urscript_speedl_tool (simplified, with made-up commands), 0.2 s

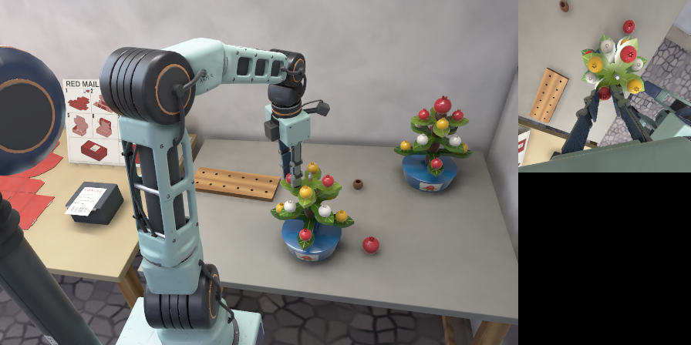R 14 642 745, 0 100 1, 47 0 -88, 27. Base. Camera 890, -6 64 76, 99 10 0

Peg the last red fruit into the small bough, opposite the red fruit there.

speedl(in_tool([0.000, 0.000, 0.000, 0.00, 0.00, 0.00]), a=5)
rq_move(218)
set_base([0.000, 0.000, 0.00])
